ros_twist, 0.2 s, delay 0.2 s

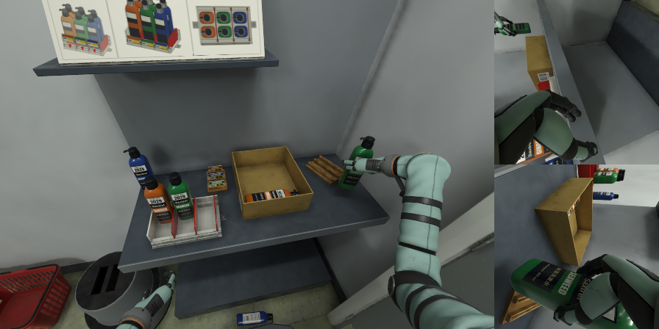R 517 -488 989, 67 -32 -67, 43 90 -1, 49, tips 14 8 105, 18 70 105, 3 70 105. L 333 190 810, 67 36 -65, -49 87 -3, 45, tips 13 -10 104, 17 -68 106, 3 -68 105. Base. Head -11 38. Camera 115 -18 1433, 73 -15 -67, -19 -98 1

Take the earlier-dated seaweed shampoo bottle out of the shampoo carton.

right_twist: {linear: {x: 0.018, y: -0.050, z: -0.056}, angular: {x: 0.04, y: 0.00, z: -0.22}}
right_gripper: {position: 0.034}
right_thumb: {thumb_x: 0.000, thumb_y: 0.000, thumb_z: 0.000}
right_index: {index_x: 0.000, index_y: 0.000, index_z: 0.000}
right_middle: {middle_x: 0.000, middle_y: 0.000, middle_z: 0.000}
left_twist: {linear: {x: 0.000, y: -0.002, z: 0.000}, angular: {x: 0.00, y: 0.00, z: 0.00}}
left_gripper: {position: 0.045}
left_thumb: {thumb_x: 0.000, thumb_y: 0.000, thumb_z: 0.000}
left_index: {index_x: 0.000, index_y: 0.000, index_z: 0.000}
left_middle: {middle_x: 0.000, middle_y: 0.000, middle_z: 0.000}
cmd_vel: {linear: {x: 0.000, y: 0.000}, angular: {z: 0.00}}
head: {pan: 0.00, tilt: 0.00}
